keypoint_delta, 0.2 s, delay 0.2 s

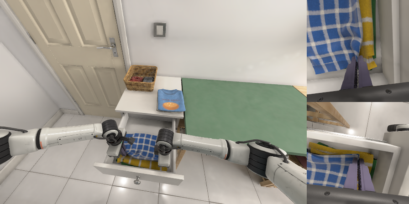R 54 660 204, 3 100 0, -10 0 -99, 4. L -167 659 245, 4 100 0, -11 1 -99, 4. Base. Head 0 45. Camera 1341, 0 71 71, 100 0 0

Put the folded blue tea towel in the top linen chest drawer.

R500500499499501494500501503 L500501500499499503498500494 B500500500 E500500
